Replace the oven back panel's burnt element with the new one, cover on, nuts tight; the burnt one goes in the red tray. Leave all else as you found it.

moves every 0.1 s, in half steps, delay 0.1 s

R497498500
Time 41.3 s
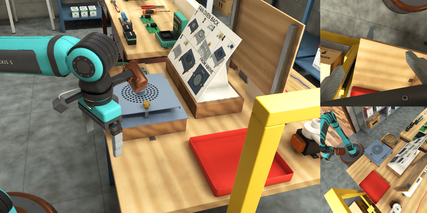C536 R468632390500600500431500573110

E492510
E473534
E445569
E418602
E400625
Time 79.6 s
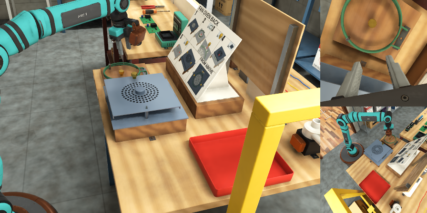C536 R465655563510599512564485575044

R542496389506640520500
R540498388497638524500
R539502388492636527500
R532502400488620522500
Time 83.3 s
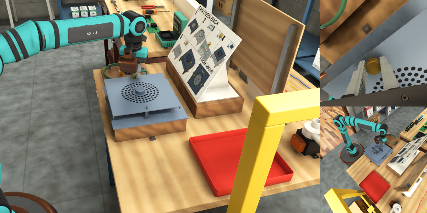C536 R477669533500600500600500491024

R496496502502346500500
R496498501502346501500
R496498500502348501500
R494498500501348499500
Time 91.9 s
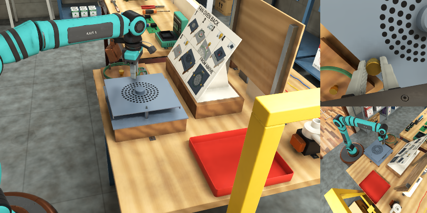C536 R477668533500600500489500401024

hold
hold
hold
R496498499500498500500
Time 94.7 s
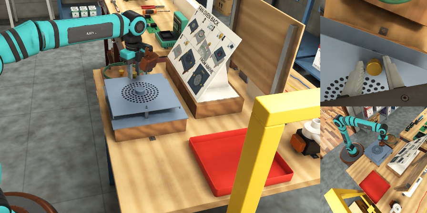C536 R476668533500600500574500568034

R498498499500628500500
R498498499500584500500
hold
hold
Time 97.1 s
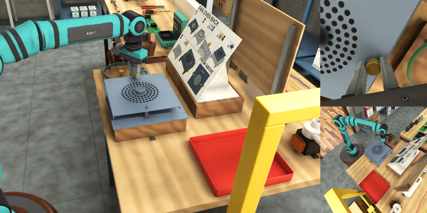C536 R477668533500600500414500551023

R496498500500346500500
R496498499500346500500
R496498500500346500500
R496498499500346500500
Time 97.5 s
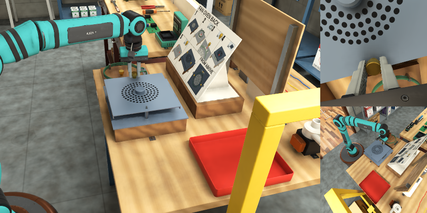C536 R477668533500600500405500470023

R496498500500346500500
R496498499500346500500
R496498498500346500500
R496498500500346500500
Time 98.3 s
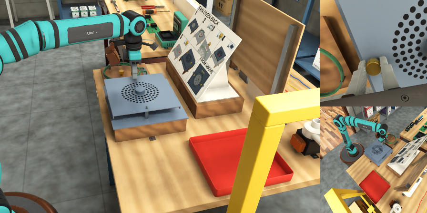C536 R477668533500600500522500402023

hold
hold
R496498499500498500514
R496498499500498500511
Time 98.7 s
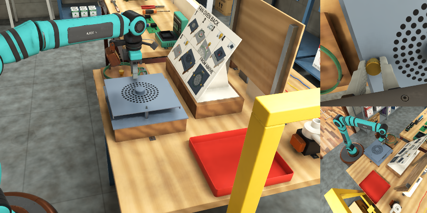C536 R477668533500600500525500403026

hold
R498498499
R498498499500508500500
R498498499500548500500
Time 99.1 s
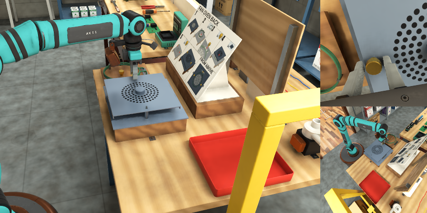C536 R476668533500600500526500403034

R498498499500592500500
R498498500500628500500
R498498498500644500500
R498498498500650500500
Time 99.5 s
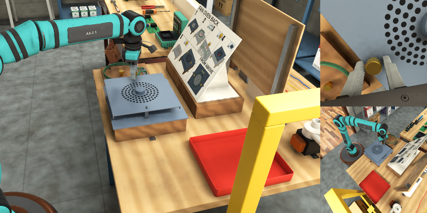C536 R476669533500600500479500402034

R499498498500652500500
R499498498502654499500
R499498499501654499500
R498496499501652498500
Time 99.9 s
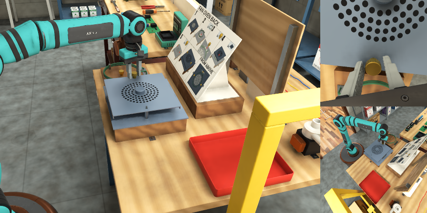C536 R476669533500600500413500450034

R498496499500652500500
R498496500500652500500
R498498500500652500500
R498498498500652500500
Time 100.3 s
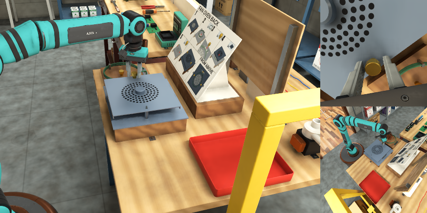C536 R476669533500600500405500531034

R497498499500652500500
R499498498500652500500
R499498499500652500500
R498498499498652499500
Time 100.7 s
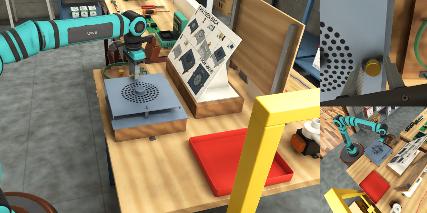C536 R476669533500600500459499591034

R498496499498652499500
R498496500498652500500
R498496500500652500500
R497498499500652500500
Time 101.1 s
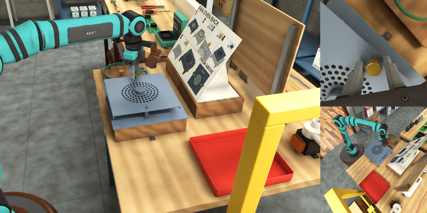C536 R476668533500600500540500592034

R499498498500652500500
R499498499500652500500
R498498499500652500500
R498498499500652500500
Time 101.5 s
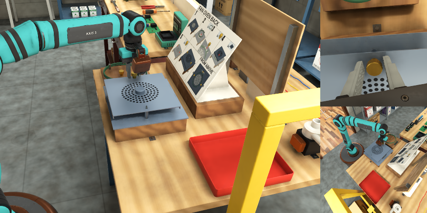C536 R476669533500600500595500532034

R498498500500646500500
R498498500500606502500
R498498500500562502500
hold
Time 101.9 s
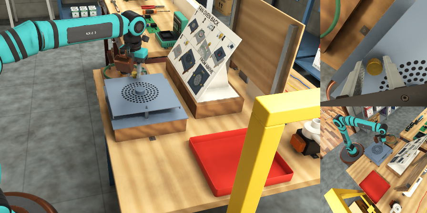C536 R476669533500600500592500460034

R499498498500506500466
hold
hold
hold
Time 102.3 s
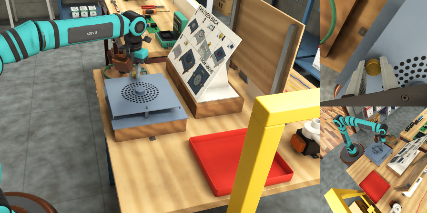C536 R477669533500600500589500455023

R496496500500492500500
R496496500500454500500
R496496500500408500500
R496496500500370500500
R496496499500354500500
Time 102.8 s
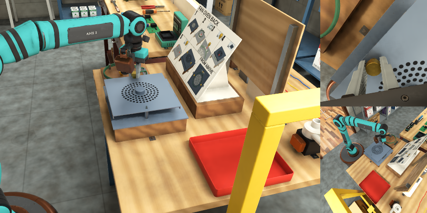C536 R477669533500600500596500472023

R496494498500348500500
R496494500500346500500
R496494499500346500500
R496494500501346498500
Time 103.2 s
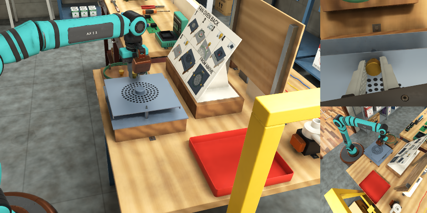C536 R477669533500600500587500550023

R496494499501346499500
R496494501502346499500
R496492500502346499500
R496492499502346500500
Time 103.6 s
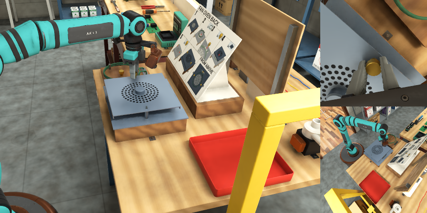C536 R477669533500600500521500598023

R496492500502346500500
R496492499502346500500
R496492500502346501500
R496492499502346501500
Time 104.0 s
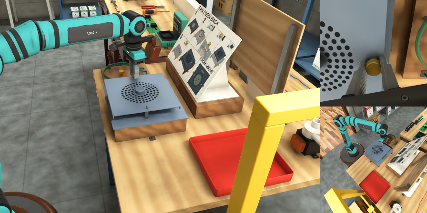C536 R477669533500600500442500581023

R494490500501344501500
R496490500501344502500
R496490499501346502500
R496490498500346502500
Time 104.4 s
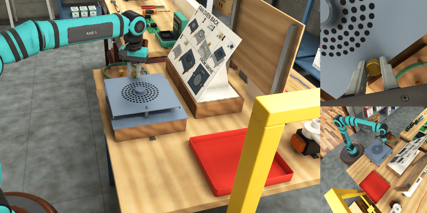C536 R477668533500600500401501511023

R496490500500346500500
R498494499500346500500
R497496501500346500500
R497496500499348501500
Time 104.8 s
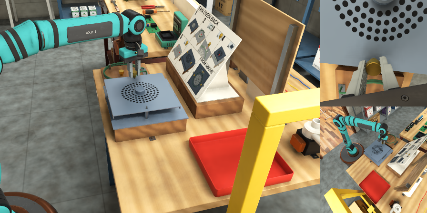C536 R477667533501600500426501433023

R497496500498348501500
R497496499500356500500
R498496498500394500500
R496498500500440500500
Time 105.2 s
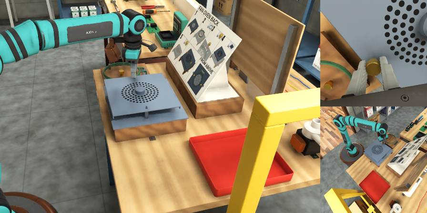C536 R476667533500600500499500400023

R498498500
hold
hold
hold
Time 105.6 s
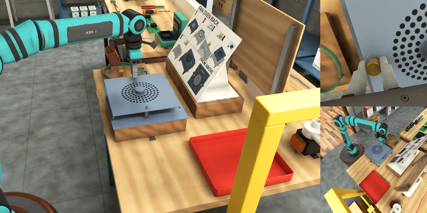C536 R476667533500600500525500403023

R495480503502506501500
R489462512502520499500
R473446534507552496500
R458442560510588494500
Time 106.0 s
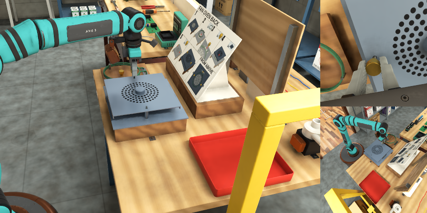C536 R476664534500600501520501402023

R444454582515612494500
R437470596518622495500
R432486600516624498500
R428494600512626505500
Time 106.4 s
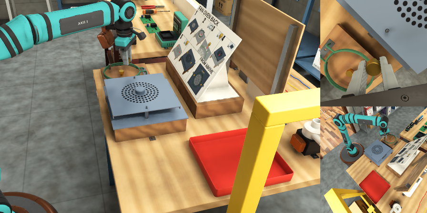C536 R468658546506600506463508407023

R431510593507628510500
R435536584504628512500
R443566573502632513500
R455594555501636513500
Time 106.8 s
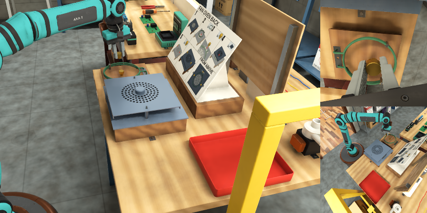C536 R457661561506600505412507454023

R466612540500640511500
R474622525498638510500
R482618518496626508500
R488596510497596507500
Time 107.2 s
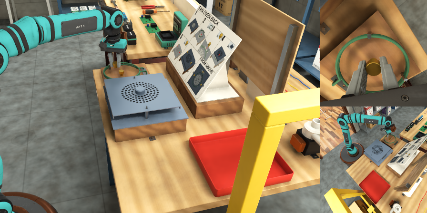C536 R452678568502600501404501527023

R491572505499562503500
R495550503
R496536498500514500500
R499522498
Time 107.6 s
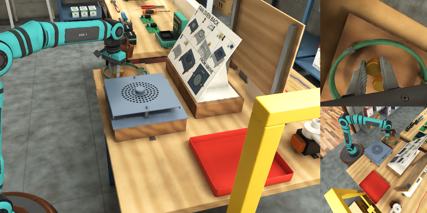C536 R450691569500600500419500558023

R499514498500502500517
hold
hold
hold
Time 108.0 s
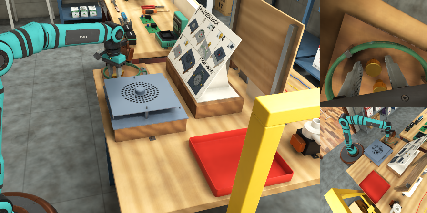C536 R450693569500600500420500560040

hold
hold
R500498497
hold
R502498496
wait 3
R500468497
R502436496502502499503
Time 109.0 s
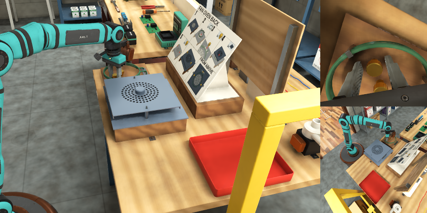C536 R451693569500600500420500559040

R504396489506510495500
R510372480510520490500
R515358471515528486500
R521354460517532486506
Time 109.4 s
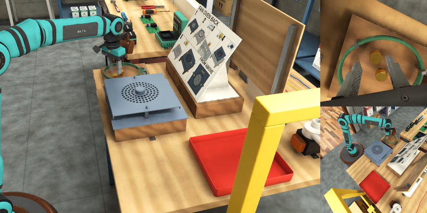C536 R451681568502600502422500563043

R532368437519532486500
R541390413520532486500
R551424388521532487500
R558452370520532486506
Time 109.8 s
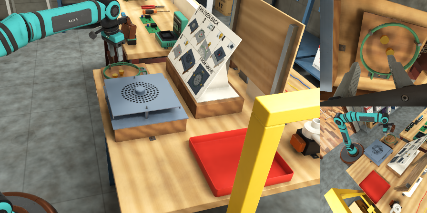C536 R456660560511599511434499575049

R561476359518532487500
R562488357515532489500
R562494354507534490500
R561498352501534491505
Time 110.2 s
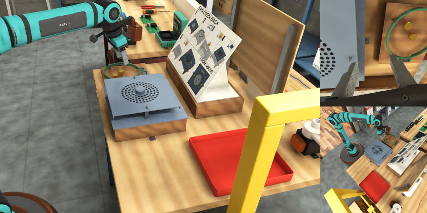C536 R465654539520596519448494585055

R562500354493534492500
R557502359492532494500
R549502382492528494500
R537502407493522495500
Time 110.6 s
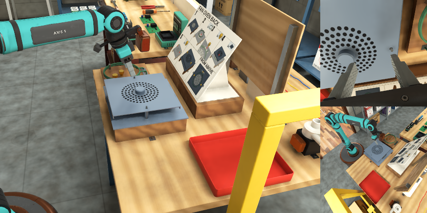C536 R475654517527595514464496593060

R522502442
R509500469497506497500
hold
hold
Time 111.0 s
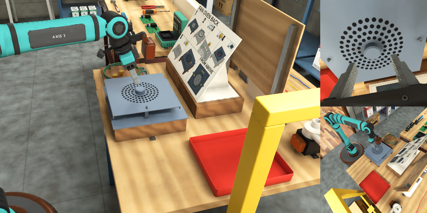C536 R480655505530595509473499596060

hold
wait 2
R498498501
R495498503
hold
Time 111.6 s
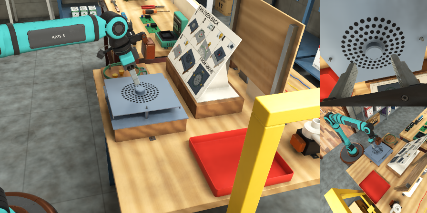C536 R480655504531595509474500596060

hold
R498496499
hold
hold
R506520502
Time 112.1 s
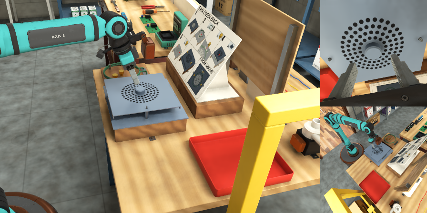C536 R480655505531595509473500596060

R514542502
R520558503
R520560503
R515552504
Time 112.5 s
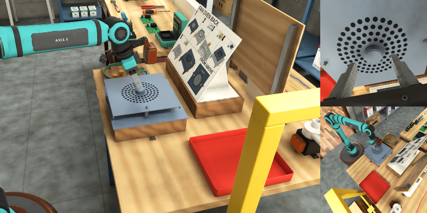C536 R482661505530595509474500596060

R512544503
R508530502
R504518501
R502506501
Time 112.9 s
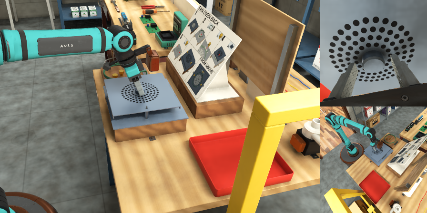C536 R484668506530595509473500596060

hold
hold
R498498499500500500460
R498498499500500500460
